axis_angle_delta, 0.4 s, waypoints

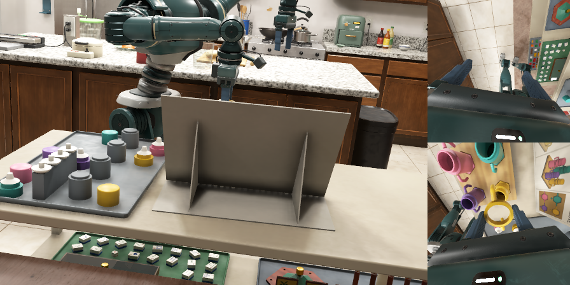R 464 -379 200, -6 14 -99, 33 -93 -15, 57. L 372 283 310, 0 0 -100, 0 -100 0, 110. Base. Camera 1040 -1583 494, -43 85 -29, 88 47 8

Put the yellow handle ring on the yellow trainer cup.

right position: 0.5 0.7 -5.5; rotation: 0.60 -0.78 -0.16 0.4; gripper: 4.7
left position: 0.0 0.0 0.1
base: 0.0 0.0 0.0
